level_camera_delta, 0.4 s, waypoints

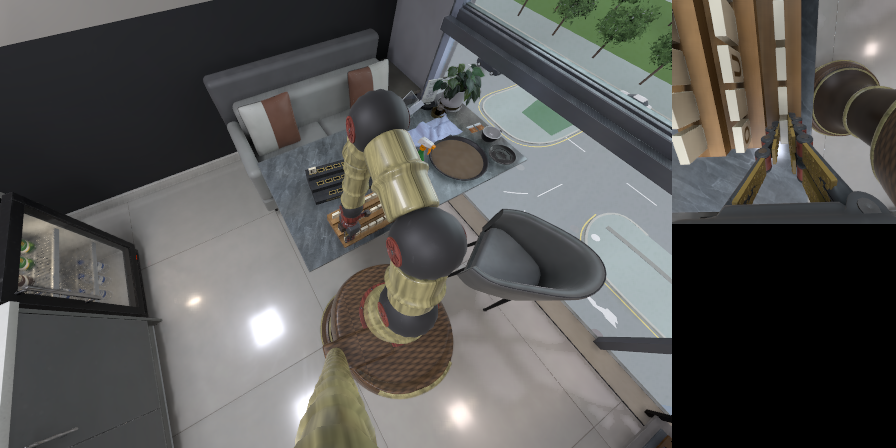R 58 975 402, 1 100 0, 49 -1 -87, 11. Base. Camera 1017, 0 90 43, 100 0 0

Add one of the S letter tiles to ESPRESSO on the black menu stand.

R499467503500503500497 B500500500
